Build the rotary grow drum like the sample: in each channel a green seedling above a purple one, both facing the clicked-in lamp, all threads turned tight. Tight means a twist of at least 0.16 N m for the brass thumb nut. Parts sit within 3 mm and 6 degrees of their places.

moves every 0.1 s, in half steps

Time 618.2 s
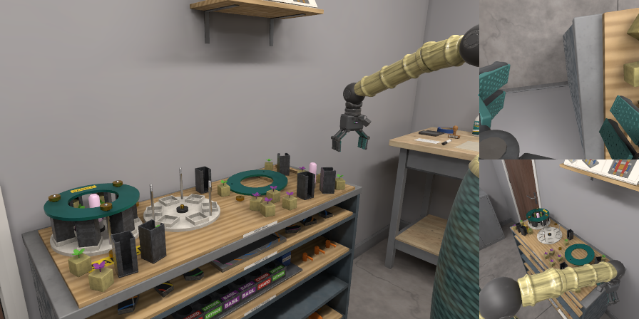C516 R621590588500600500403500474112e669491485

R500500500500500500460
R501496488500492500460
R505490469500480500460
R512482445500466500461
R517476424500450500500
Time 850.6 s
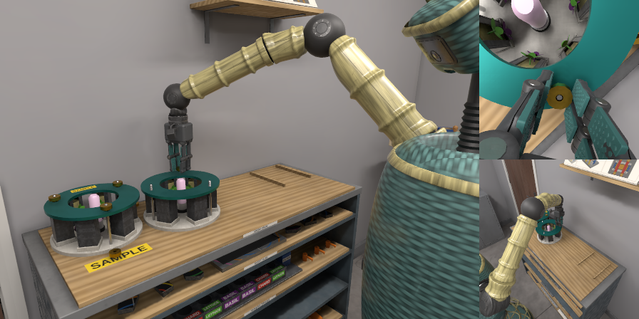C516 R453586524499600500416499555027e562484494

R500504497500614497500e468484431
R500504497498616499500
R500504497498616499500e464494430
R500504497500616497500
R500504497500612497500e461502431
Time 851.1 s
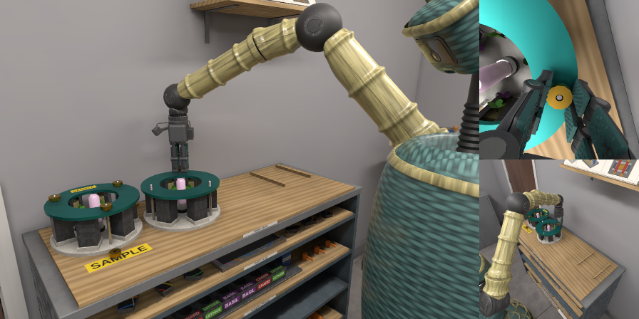C516 R453586524499600500509500600027e553481475

R500504497501576498500
R498504499501530498500
hold
hold
R498504499500500500511
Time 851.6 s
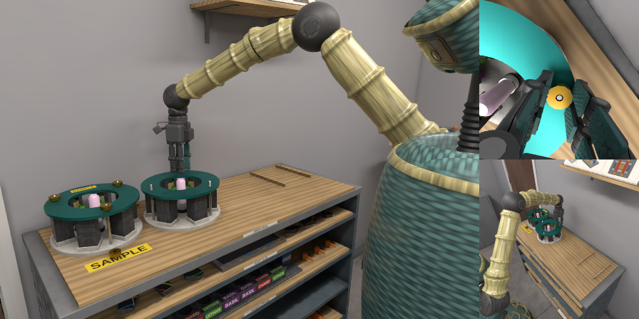C516 R453586523500600500533500595027e550481469

hold
hold
hold
R501498498500480500500
R501498498500434500500e522498542
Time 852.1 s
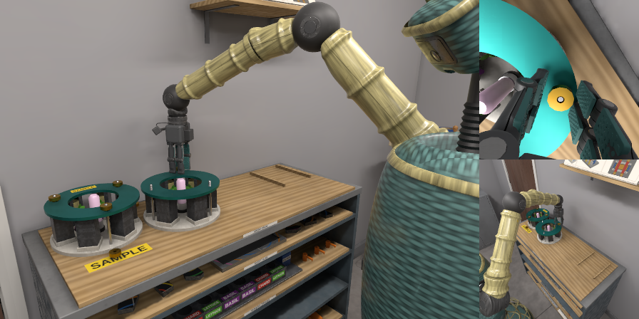C516 R453587523500600500521500598038e550481470

R502500501500398500500
R502500501500384500500e536506574
R500500500500382500500
R498498499500382500500e534512573
R498498499500382500500
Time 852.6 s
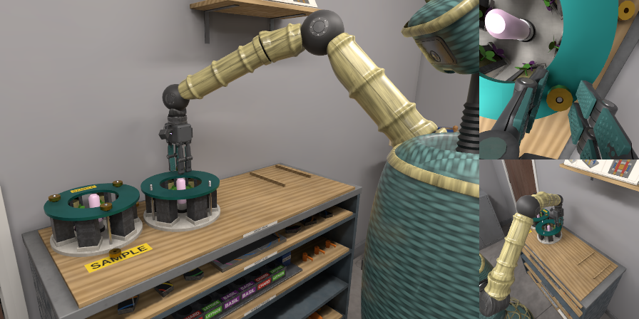C516 R453587523500600500422500563038e559483488

R500500500500382500500e531522571
R500500500500382500500
R500500500500382500500
R501500498500382500500e524532566
R501500498500382500500
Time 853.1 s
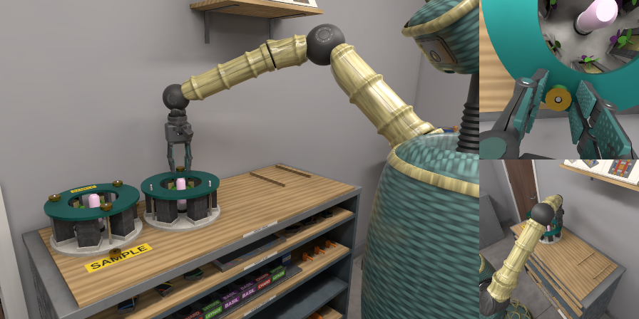C516 R453587523500600501410500457038e566490506

R500500500500382500500
R498500499498384499500e515540555
R500500497498388499500
R500502500500388500500e514540546
R500500500500388500500
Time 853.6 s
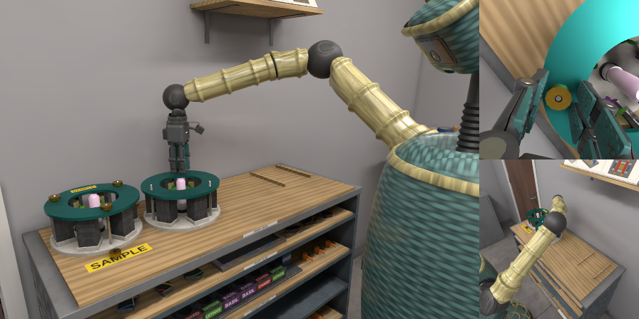C516 R453587524500600500495500400038e570500520

R500500500500388500500
R500500500500390500500e509536536
R500500497500392500500
R500500500500392500500e505538531
R498498499500394500500
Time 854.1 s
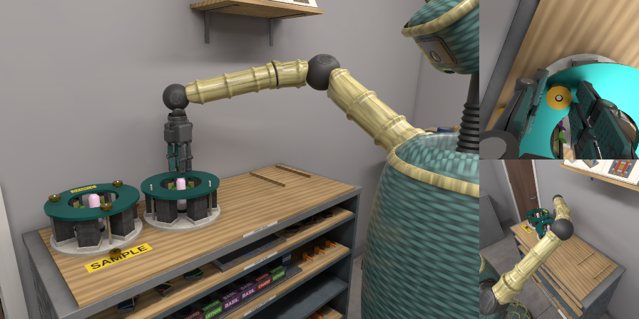C516 R453587524500600500583500445038e572510530

R500500500500394500500e503536527
R501500498500392500500
R501502498500392500500
R498500499500394500500e501532520
R498500499500394500500
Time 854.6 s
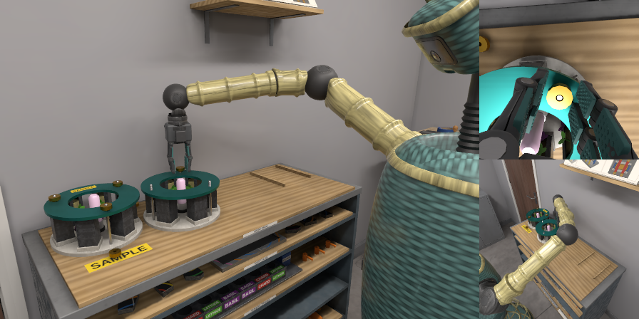C516 R453587524500600500591500541038e573518536

R500500500500396500500e500530517
R501498498500398500500
R501498498500398500481e500528514
R500500500500428500500
R500502500500470500500
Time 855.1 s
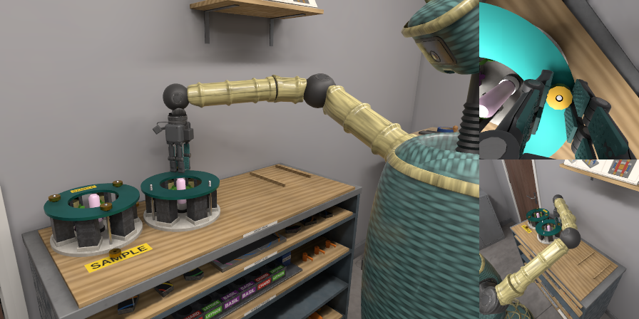C516 R453587524500600500533500594026e573525539

hold
hold
R500500497500532500500
R500500497500574500490e499484492
R500500497500596500500
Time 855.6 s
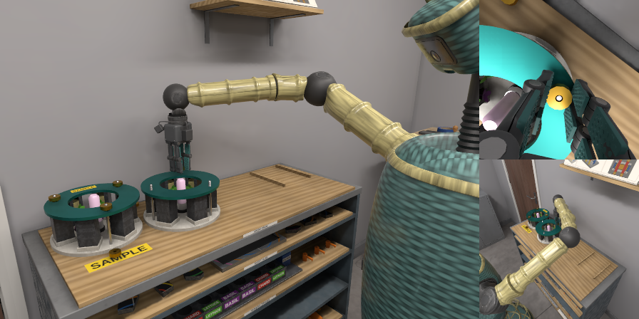C516 R453587524500600500563500577026e573524539

R500500497500602500500e500474486
R501500498500604500500
R500500500500606500500e499472484
R500500497500608500500
R500500497500608500500e498470479
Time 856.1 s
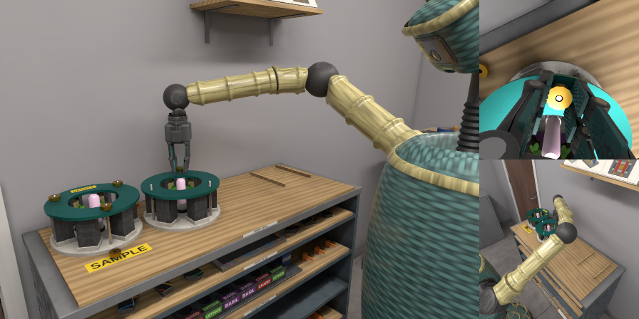C516 R453587524500600500599501489025e573516534

R500500497500608500500
R500500497500608500500
R500500497500608500500e496468475
R500500497498608499500
R500500497498608499500
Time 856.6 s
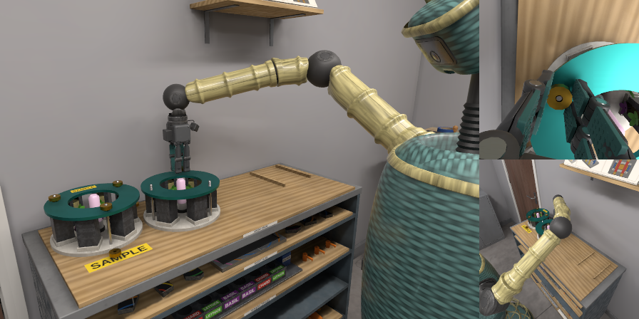C516 R453587524500600500543500410025e572507527

R500500497500608500500e493464468
R500500497500612500500
R500500497500612500500e489464460
R500500497500612500500
R500500497498614499500e485466455
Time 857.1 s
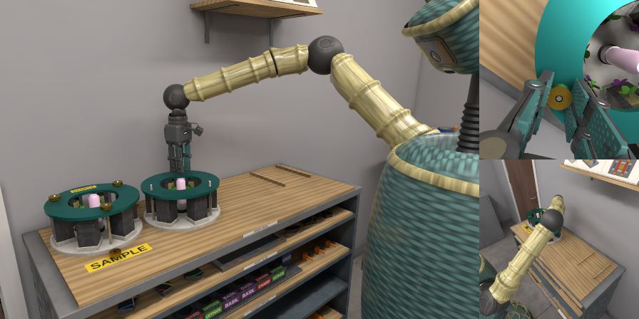C516 R453587524499600500443500418025e569497517

R500500497498616499500
R500500497500618500500e481466447
R500500497500620500500
R500500497500618500500
R500500497501618498500e473472437
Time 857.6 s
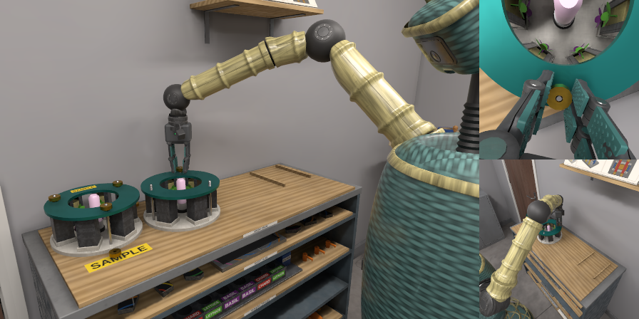C516 R453587524499600500401499516025e564487501

R500500497498620499500
R500500497498618499500
R500500497501618498500e466482427
R500500497501620498500
R500500497498618499500
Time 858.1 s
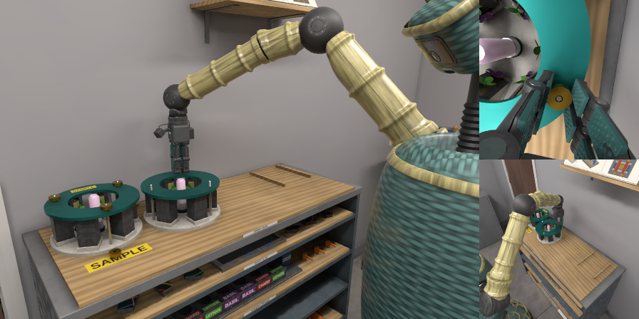C516 R453587524499600500472500596025e557482483

R500500497501618498500e463496427
R500500497501606498500
R500500497500564500500
hold
hold
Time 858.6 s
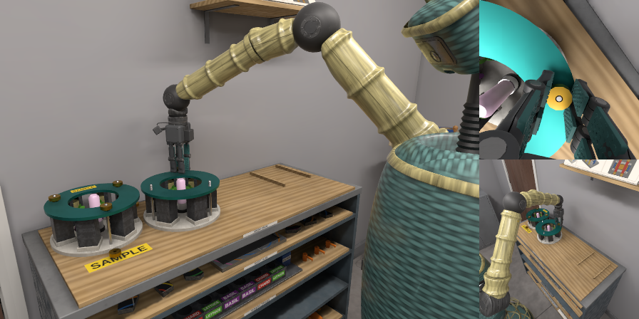C516 R453587524499600500533500595025e551481470

R500498497500500500513
hold
hold
R502500501
hold
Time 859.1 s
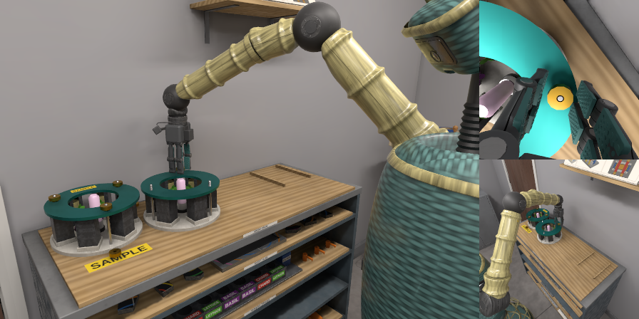C516 R453587523499600500533500594038e551481470

R500500500498468499500
R498500499500420500500
R502500501500390500500e535502569
R502500501500382500500
R500500500500382500500e534510576
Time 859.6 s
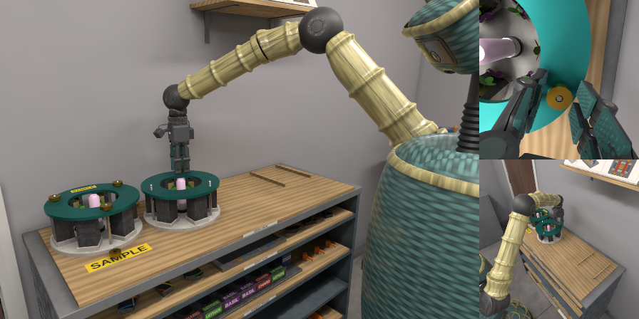C516 R453587524500600500452500588038e556482483

R498500499500380500500
R500500500500382500500
R500500500500382500500e531526571
R501498498500382500500
R500500500500382500500
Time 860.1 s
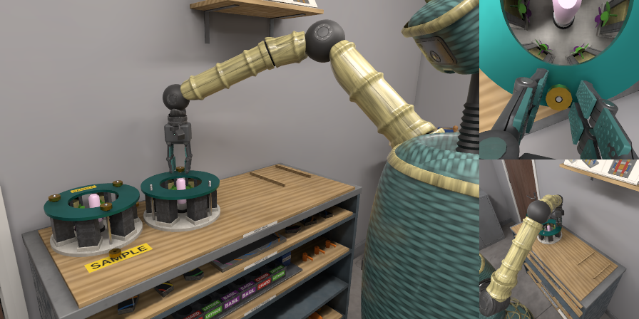C516 R453587524500600501400500494038e564488502

R500500500500382500500e523534565
R498500499498382499500
R500500500498384499500
R500500500500386500500e516538550
R501500498500386500500
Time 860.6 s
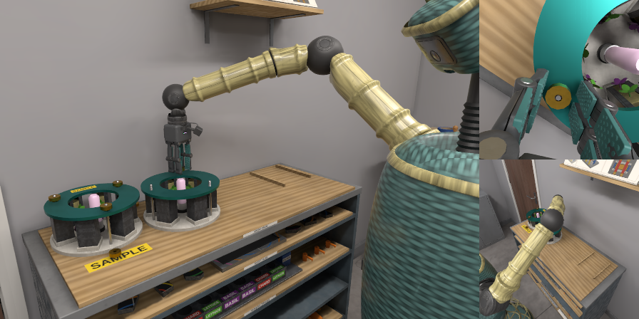C516 R453587524500600500450500413038e569497517

R500502500500386500500
R500502500500388500500e510540541
R500498497500390500500
R500500500500392500500
R500500500500394500500e507536532
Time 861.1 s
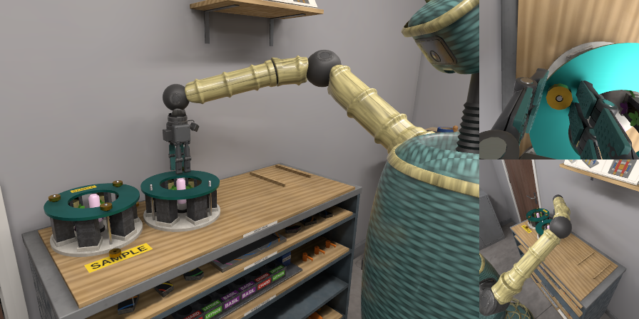C516 R453587524500600500559500419038e572507527

R500500497500392500500
R500500500500392500500e505536528
R501500498500392500500
R500500497500392500500e501534523
R498500499500394500500
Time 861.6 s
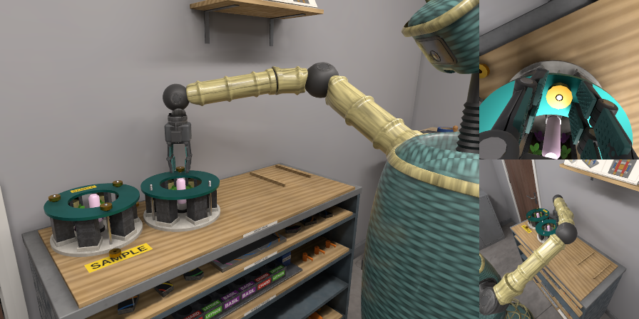C516 R453587524500600500600500508038e573516534

R500500500500394500500e501532520
R500500500500394500500
R500500500500396500500e500528514
R501500498500398500500
R501500498500404500481e498526513
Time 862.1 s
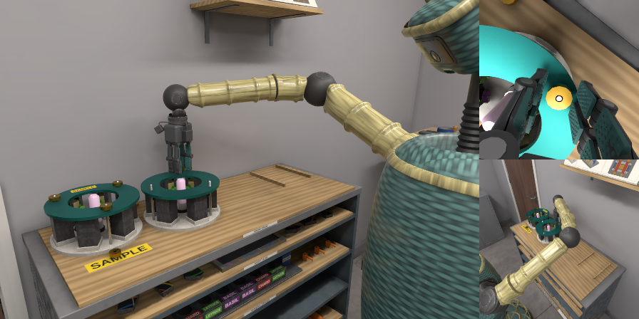C516 R453587524500600500549500587038e573524539

R498498499500440500500
hold
R498500499500498500500
R498500499500508500500
R498500499500544500491
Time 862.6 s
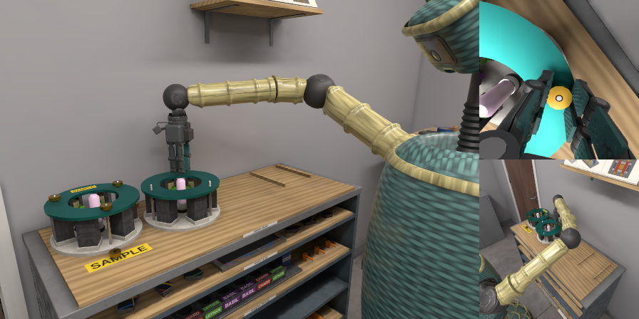C516 R453587524500600500538500592025e573526540

R498500499500582500500e500482490
R500500497500600500500
R498500499500604500500e500474486
R498500499500604500500
R498500499500606500500e499474484
